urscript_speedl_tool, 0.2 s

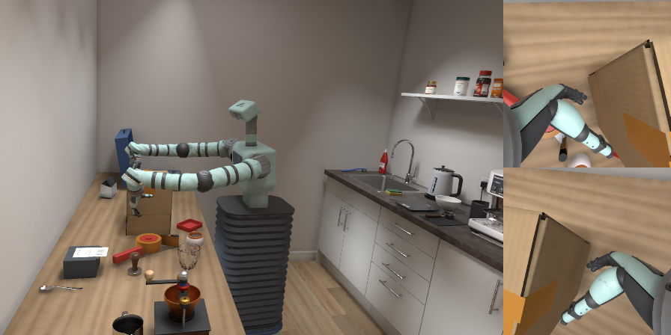R -546 556 1922, 81 44 -40, -52 85 -12, 81, tips 13 -10 103, 18 87 105, 4 90 105. L -434 563 1568, 43 45 78, 49 -84 22, 81, tips 12 11 103, 18 -89 104, 3 -90 105. Base. Camera 733, 2 21 98, 100 -9 0

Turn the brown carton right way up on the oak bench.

speedl(in_tool([0.001, 0.013, 0.009, 0.03, 0.00, 0.02]), a=5) # right
rq_move(0) # right
set_thumb([0.000, 0.000, 0.000]) # right
set_index([0.000, 0.000, 0.000]) # right
set_middle([0.000, 0.000, 0.000]) # right
speedl(in_tool([0.008, 0.007, 0.005, -0.03, 0.02, -0.03]), a=5) # left
rq_move(0) # left
set_thumb([0.000, 0.000, 0.000]) # left
set_index([0.000, 0.000, 0.000]) # left
set_middle([0.000, 0.000, 0.000]) # left
set_base([0.000, 0.000, 0.00])
